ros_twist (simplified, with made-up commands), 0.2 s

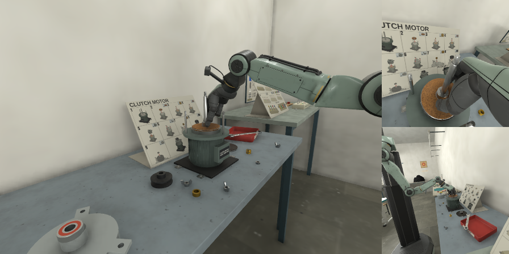R 238 613 182, -16 32 -93, 89 46 0, 24, tips 19 26 149, 20 86 150, 8 53 89, -13 48 79. Base. Camera -434 366 337, 88 42 -24, 42 -91 -4

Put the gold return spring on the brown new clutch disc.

twist: {linear: {x: 0.000, y: 0.001, z: 0.017}, angular: {x: 0.00, y: 0.00, z: 0.00}}
gripper: {position: 0.024}
thumb: {thumb_x: 0.000, thumb_y: 0.000, thumb_z: 0.000}
index: {index_x: 0.000, index_y: 0.000, index_z: 0.000}
middle: {middle_x: 0.000, middle_y: 0.000, middle_z: 0.000}
ring: {ring_x: 0.000, ring_y: 0.000, ring_z: 0.000}
cmd_vel: {linear: {x: 0.000, y: 0.000}, angular: {z: 0.00}}
